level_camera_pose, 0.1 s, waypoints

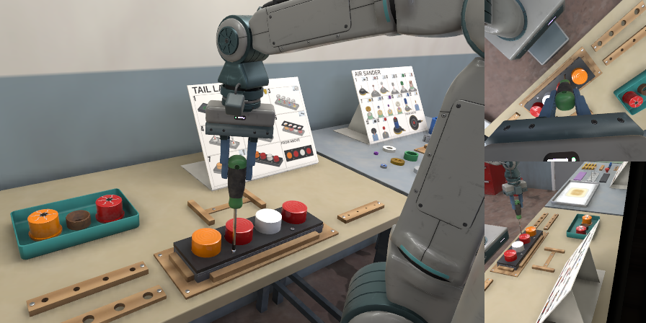R 7 277 599, 0 100 1, -100 0 3, 31. Base. Camera 1351, 2 40 92, 100 -6 0
R502569400500600501400500503031 B500500500

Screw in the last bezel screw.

R501571400500600501415500552021
